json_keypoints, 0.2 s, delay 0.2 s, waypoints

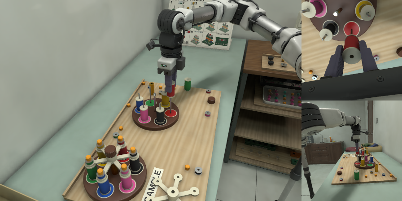R 665 113 148, 0 1 -100, 0 -100 -1, 28. Base. Camera 406 742 576, 39 -71 -58, -89 -45 -5
{"arm": {"points": [664.4, 112.5, 268.4, 664.5, 137.3, 148.5, 664.5, 89.2, 148.3]}, "base": [0.0, 0.0, 0.000]}

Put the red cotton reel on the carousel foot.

{"arm": {"points": [664.2, 114.1, 235.4, 664.2, 124.1, 115.4, 664.2, 104.1, 115.4]}, "base": [-0.2, 0.1, 0.000]}
